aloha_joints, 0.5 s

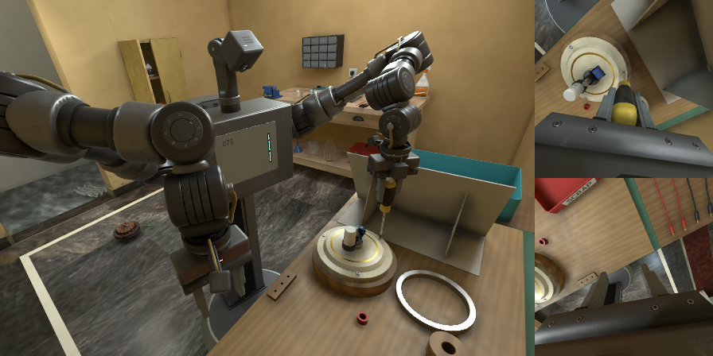R joints 133 34 -122 110 -72 30 -19, 490 -271 248, 0 0 -100, 0 -100 0, 56. L joints 129 32 -115 118 -73 27 141, 463 233 230, 0 1 -100, 52 85 1, 29. Torso joints 690. Base. Camera 787 -345 634, -75 46 -48, 56 83 -7
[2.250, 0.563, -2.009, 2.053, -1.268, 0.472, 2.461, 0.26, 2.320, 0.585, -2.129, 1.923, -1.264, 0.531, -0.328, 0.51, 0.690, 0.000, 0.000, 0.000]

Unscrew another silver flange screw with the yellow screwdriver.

[2.285, 0.559, -2.035, 2.057, -1.245, 0.493, 2.250, 0.00, 2.321, 0.588, -2.129, 1.928, -1.264, 0.529, -0.326, 0.51, 0.690, 0.000, 0.000, 0.000]
